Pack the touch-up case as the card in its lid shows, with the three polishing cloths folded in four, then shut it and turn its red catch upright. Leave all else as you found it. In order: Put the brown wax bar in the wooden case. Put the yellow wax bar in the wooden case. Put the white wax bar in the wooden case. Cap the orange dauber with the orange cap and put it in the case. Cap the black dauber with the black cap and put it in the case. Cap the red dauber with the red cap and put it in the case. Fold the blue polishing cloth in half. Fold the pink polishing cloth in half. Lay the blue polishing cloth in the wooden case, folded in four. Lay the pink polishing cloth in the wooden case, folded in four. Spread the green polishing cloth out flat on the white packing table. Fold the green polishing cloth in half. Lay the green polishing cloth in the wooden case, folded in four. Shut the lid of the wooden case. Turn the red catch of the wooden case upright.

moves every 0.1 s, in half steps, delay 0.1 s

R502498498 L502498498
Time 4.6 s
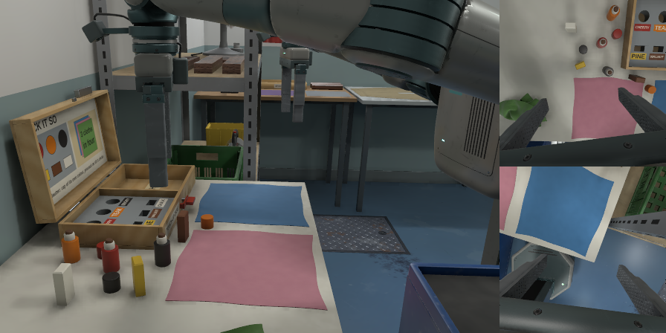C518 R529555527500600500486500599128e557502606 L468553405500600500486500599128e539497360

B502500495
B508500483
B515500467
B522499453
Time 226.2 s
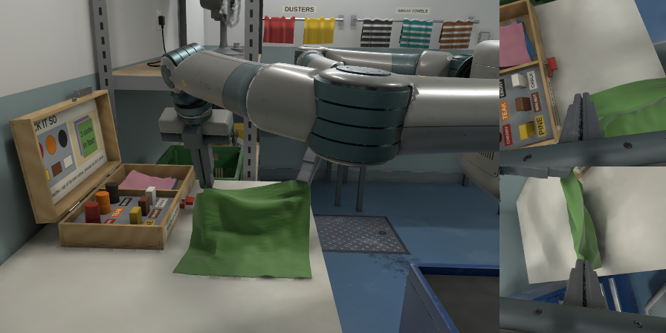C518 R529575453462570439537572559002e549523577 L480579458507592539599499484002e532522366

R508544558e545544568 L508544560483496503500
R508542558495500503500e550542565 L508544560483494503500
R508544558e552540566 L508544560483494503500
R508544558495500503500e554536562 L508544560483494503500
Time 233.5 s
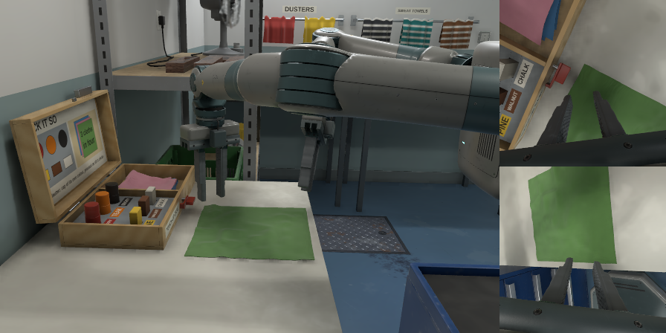C518 R534589482484588455526547584037e560508590 L480595480500600500579500561039e526517409

R495508459530482491500 L499498467500454500500
R495512457530482493500 L499500467500454500500
R495514457530484493500 L499502467500452500500
R495518457529484495500e448474390 L499504467500452500500
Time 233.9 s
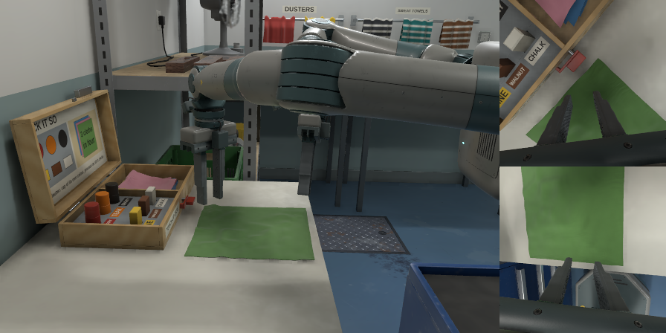C518 R533591476491594467520534592040e553504579 L480595476500600500564500577039e526516405

R495520457531484495500 L499506467500452500500
R495522457531484497500 L499506469500452500500
R493520456529484497500 L499506469500452500500
R495522459529484497500 L497506469500452500500
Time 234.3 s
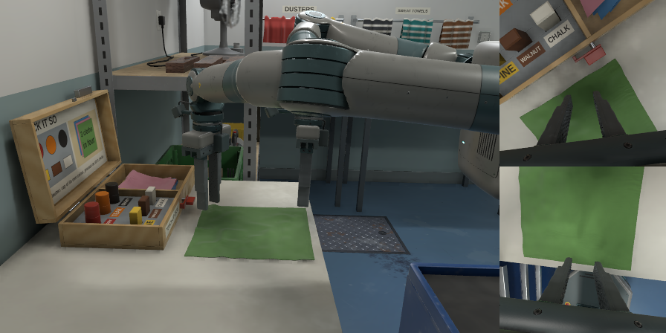C518 R532594470497598482513518598040e545500561 L479596471500600500542500591039e526516401

R494524463525486496500 L499508469500454500500e501500480
R497526469521488497500 L499510469500454500500
R497528479514492498500 L498518473500460500500
R500528488 L499526480500468500500
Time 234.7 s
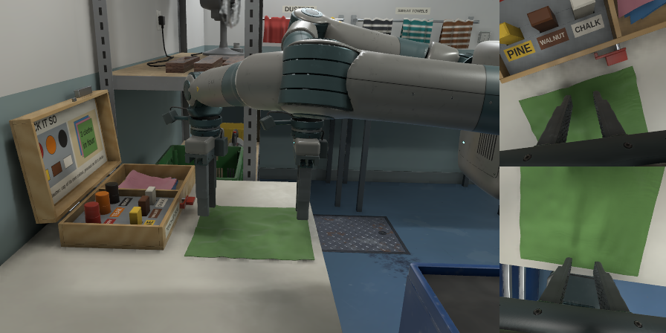C518 R531598463500600497504503600040e540500543 L478597466500600500515500599039e526515396

R501528496 L500532488500480500500
R500524498 L501532494
R502516500 L502524498
hold
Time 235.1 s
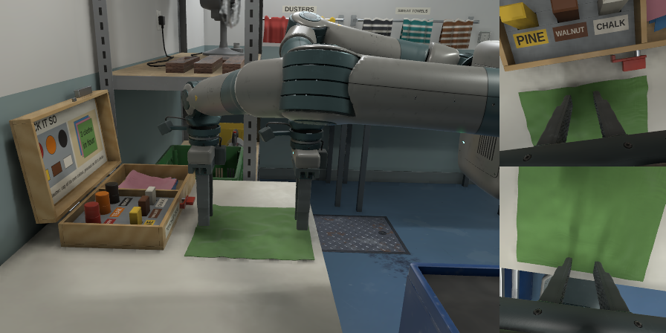C518 R531602462500600500503500600040e539502541 L478602464500600500504500600039e526518395

hold
hold
hold
hold
hold
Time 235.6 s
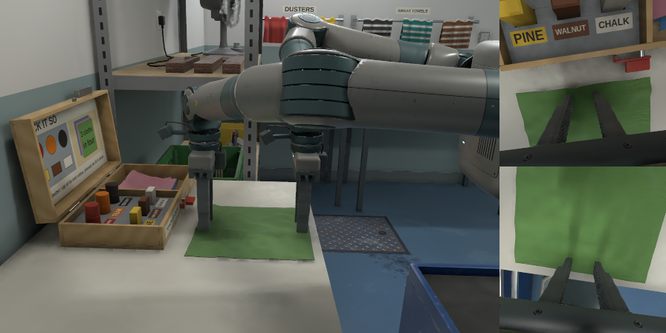C518 R531603462500600500503500600040e539503540 L478604464500600500504500600039e526519396

hold
R502498502
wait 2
R502502502 L502502502
R502506500 L502504502
R502510500 L500508502
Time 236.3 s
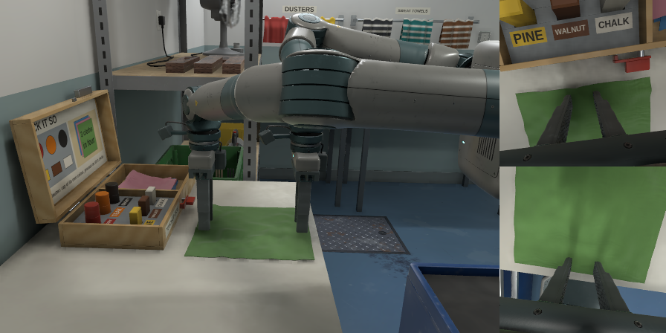C518 R531603463500600500503500600040e539503541 L478604464500600500504500600039e526519396

R502512500502502500500 L500508500
L500506500
hold
R502500500500500500500
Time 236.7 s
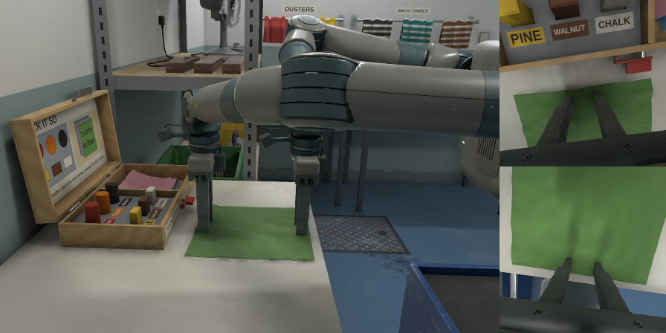C518 R531605463500600500504500600040e538504540 L478605464500600500504500600039e526520396

hold
hold
hold
R502500500 L502500500
R502502500 L502502500
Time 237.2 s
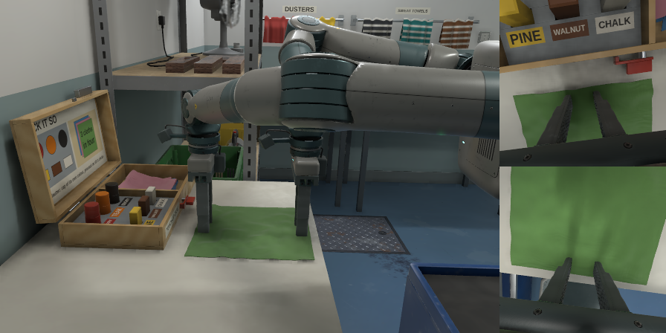C518 R531606463500600500504500600040e538505540 L478605464500600500504500600039e526520396

R502504500 L502504500
R502506500 L502506500
R502508500 L502506500
R502506500 L502508500
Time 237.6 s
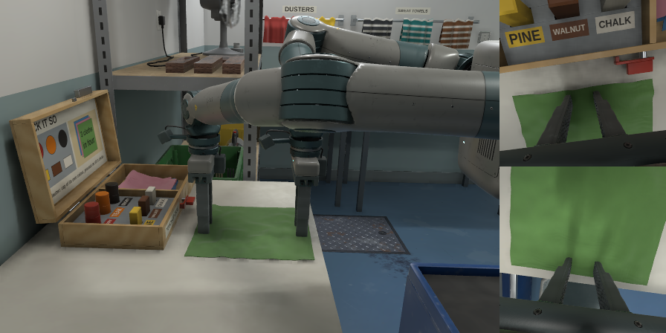C518 R531606463500600500504500600040e538505540 L478606464500600500504500600039e526520396

hold
L502506500
R502504500 L502506500500500500500
hold
R502504500500500500493 L502504498500500500494
hold
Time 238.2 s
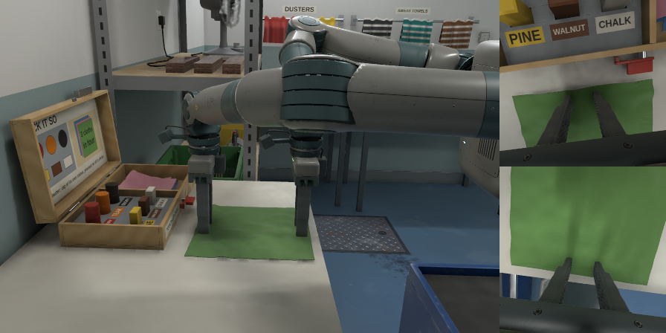C518 R531606463500600500504500600040e538505540 L478606464500600500504500600033e526521396

hold
hold
R502504500500500500495 L504504499500500500495
hold
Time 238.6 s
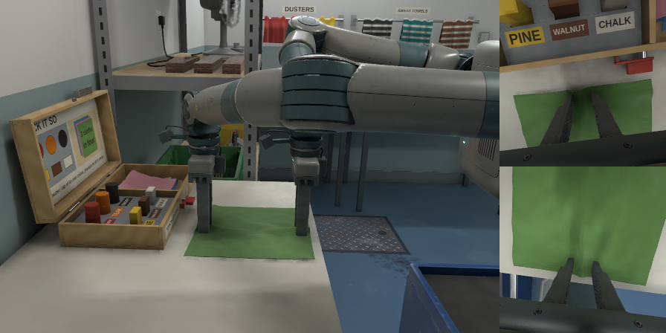C518 R531606463500600500504500600028e538505540 L478606464500600500504500600028e526521396

hold
hold
R502504502500500500495 L502504500500500498495
hold
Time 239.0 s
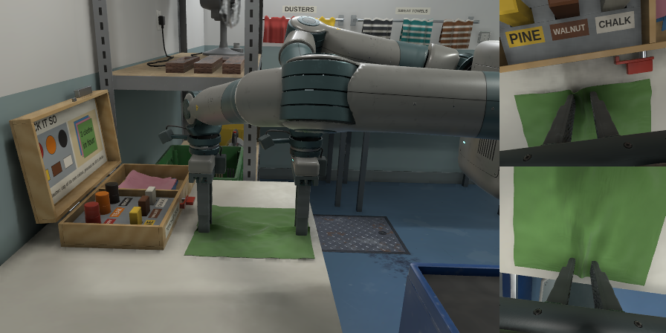C518 R531606462500600500504500600023e538505540 L478606464499600500504500600023e526520396

L502506500
hold
R502504500500500500495 L502504498500500500495
hold
